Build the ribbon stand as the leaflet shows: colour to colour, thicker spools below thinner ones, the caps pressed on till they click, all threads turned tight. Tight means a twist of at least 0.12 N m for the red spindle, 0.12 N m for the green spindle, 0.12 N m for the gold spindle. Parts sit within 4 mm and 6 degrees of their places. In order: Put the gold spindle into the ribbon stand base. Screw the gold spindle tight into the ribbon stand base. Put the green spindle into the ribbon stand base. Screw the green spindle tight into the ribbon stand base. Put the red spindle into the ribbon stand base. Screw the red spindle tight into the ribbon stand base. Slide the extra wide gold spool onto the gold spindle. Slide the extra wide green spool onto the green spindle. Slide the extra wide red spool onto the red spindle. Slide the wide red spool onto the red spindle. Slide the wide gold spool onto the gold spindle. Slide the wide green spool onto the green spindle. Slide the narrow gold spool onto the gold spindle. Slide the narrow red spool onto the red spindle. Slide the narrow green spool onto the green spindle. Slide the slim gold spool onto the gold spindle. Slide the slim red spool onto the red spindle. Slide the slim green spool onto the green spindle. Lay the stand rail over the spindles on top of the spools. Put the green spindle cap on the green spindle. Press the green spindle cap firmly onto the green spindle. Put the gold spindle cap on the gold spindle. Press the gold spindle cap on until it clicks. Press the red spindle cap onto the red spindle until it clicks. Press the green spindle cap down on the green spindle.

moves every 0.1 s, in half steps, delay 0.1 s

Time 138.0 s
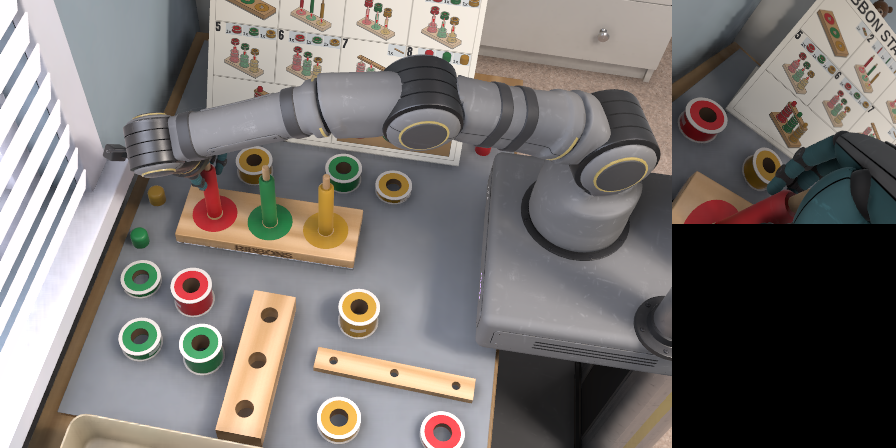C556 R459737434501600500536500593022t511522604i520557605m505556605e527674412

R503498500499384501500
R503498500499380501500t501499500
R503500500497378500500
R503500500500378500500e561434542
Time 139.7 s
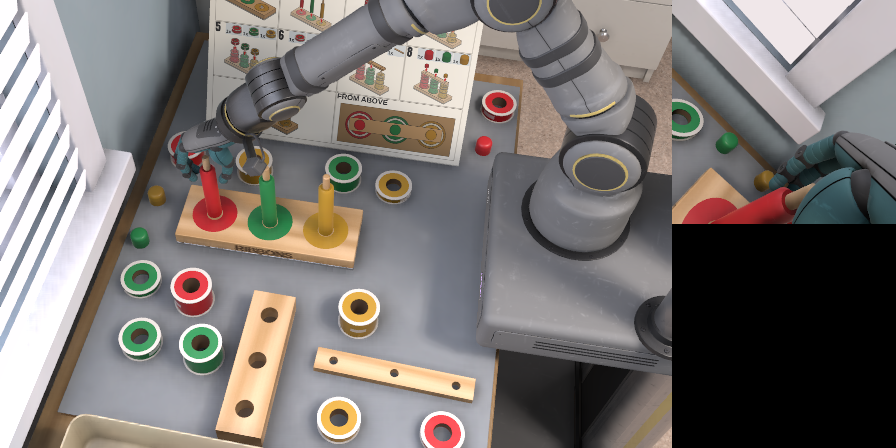C556 R459737434501600500403501522028t513519604i520559605m505560605e550646430

R500496503i500501500m500499500
Rt500498500i500501500m500496500
Rt500505499i500497500m500496499
Rt501510498i499494499m500495498
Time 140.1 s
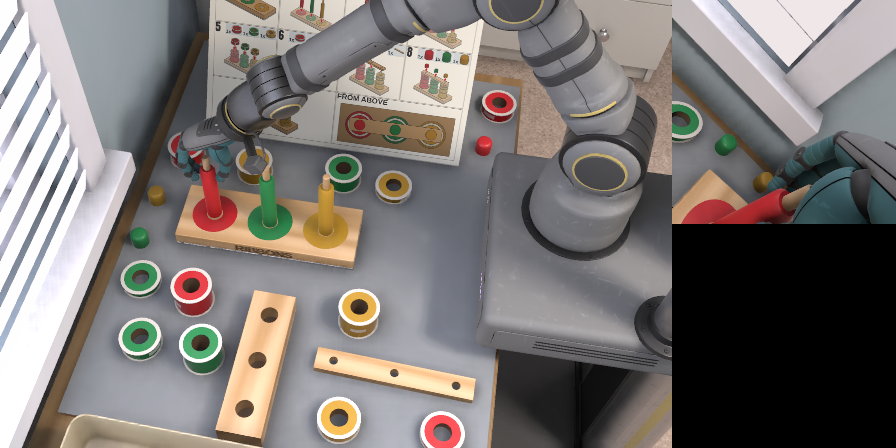C556 R459736434500600499402500522021t513522604i520557605m505554605e551645431

R500500500500506500500t501514497i499493499m500496498
R500500500500528500500t501508498i500497499m500498499
R500500500500554500500i500497499m500498499
R497500500500584500500t501509498i499496499m500497499
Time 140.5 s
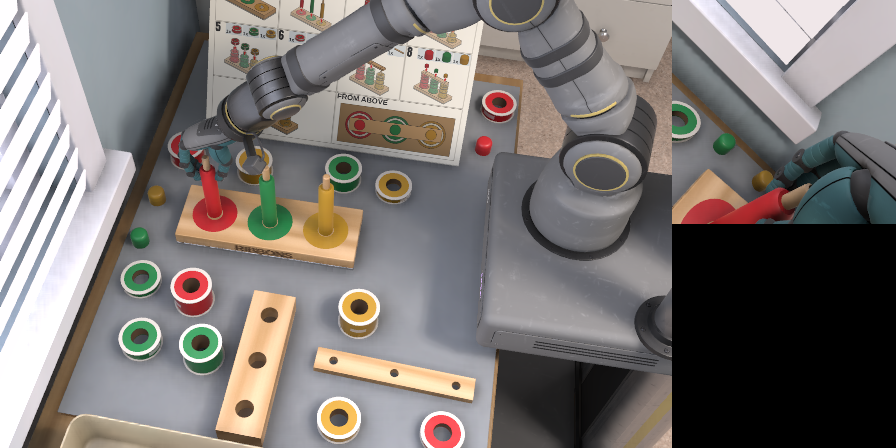C556 R459736434500600499404500526016t512525604i520554605m505552604e550645429

R497498500501604501500t502510497i499495499m500496499
R497498500501616501500t502511497i499494499e462532435
R499498501503620500500m500496499
R499498501503622500500t503512497
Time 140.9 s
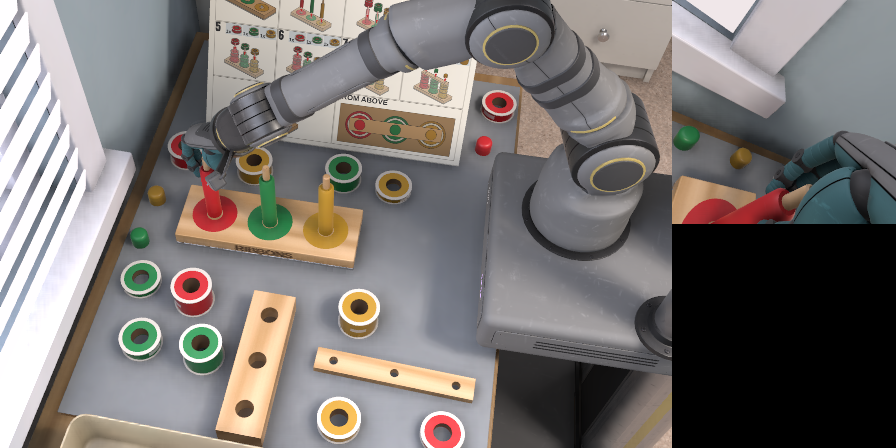C556 R459736434500600499430501571015t511525604i520553605m505552604e546647417

R499498501501622499500
R499500501501622499500
R499500501500620500500
R499500501501610499500t505513496
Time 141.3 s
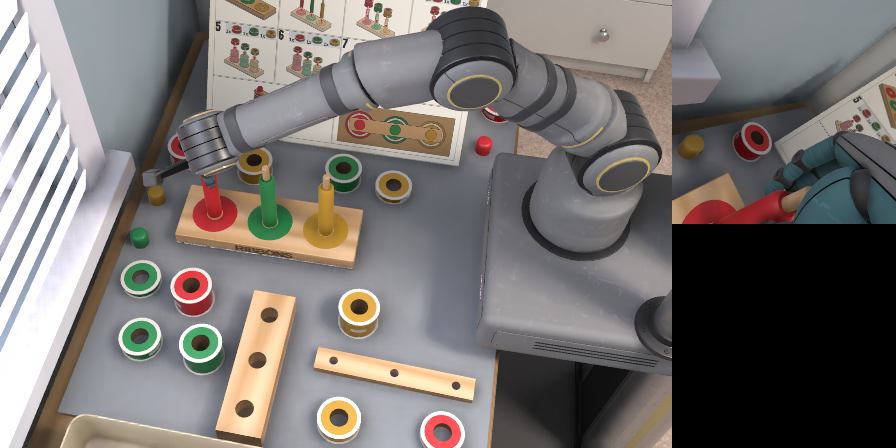C556 R459736434500600499491501600015t511524604i520552605m505552604e537658411

R499500501500594500500
R500500503500562500500
R500500503500532500500
hold
